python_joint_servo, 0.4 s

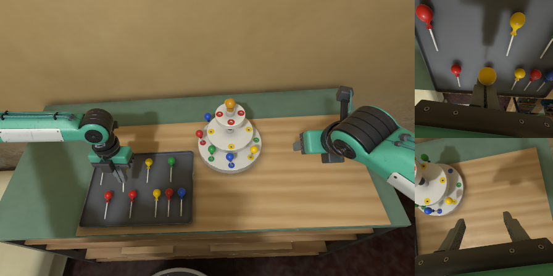R joints 121 57 -119 113 88 -60 36, 612 -276 243, 41 14 -90, 33 -94 0, 70. L joints 94 56 -106 121 100 -80 75, 434 235 100, -24 -8 -97, 23 -97 3, 3. Torso joints 612. Base. Camera 246 -153 763, 51 22 -83, 31 -95 -7
right.servo_j([2.105, 1.000, -2.077, 1.973, 1.541, -1.043, 0.634])
right.gripper.move(0.070)
left.servo_j([1.633, 0.979, -1.845, 2.109, 1.743, -1.393, 1.312])
left.gripper.move(0.003)
torso.move(0.612)
base.move(0.000, 0.000, 0.000)

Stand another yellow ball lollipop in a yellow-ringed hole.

right.servo_j([2.107, 1.001, -2.076, 1.974, 1.543, -1.044, 0.633])
left.servo_j([1.691, 0.817, -1.839, 2.111, 1.502, -1.313, 1.437])
left.gripper.move(0.000)
torso.move(0.611)
